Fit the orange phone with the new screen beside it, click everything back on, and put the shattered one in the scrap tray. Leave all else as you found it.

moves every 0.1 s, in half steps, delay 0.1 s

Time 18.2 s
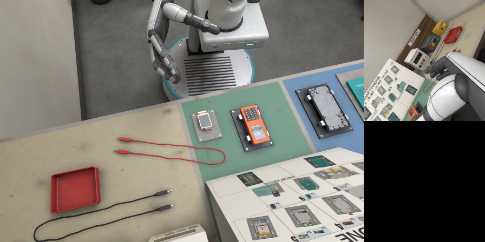C570 R510611340576513437436518426136t521485675i530648677m506649678r482650673l460647646e558542444

hold
Ri499500500m500497500
Ri497500500m500473498r500485502l500497502
Ri494500500m501438479r501441491l502469509
Ri493500499m502424446r502417458l509424494
Rm503446440r503431425l510414454
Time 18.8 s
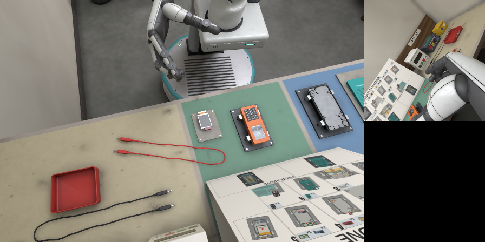C570 R510611340576513437435518426126t521485675i527648677m506616673r482625674l461637650e558542444

Rm502478458r502469435l506446436
Rl501487452
Rm500498491r501500492l499502479
Ri500501500m500500493r501500497l501502491
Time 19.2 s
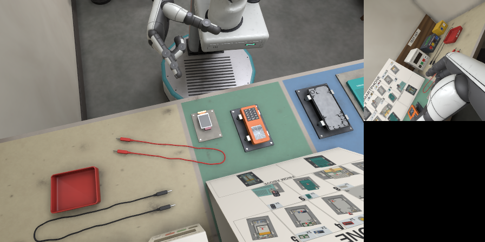C570 R510611341576513437435518426097t521484675i522643678m509562612r485557597l469554593e558542444

R503498496502498500500t500506501i500496500m500500495
R505494493508494499500t500511501i500490500l501500498
R510488490514490501500t500513501i500488500
R515482483520486500500t500513500i500489500
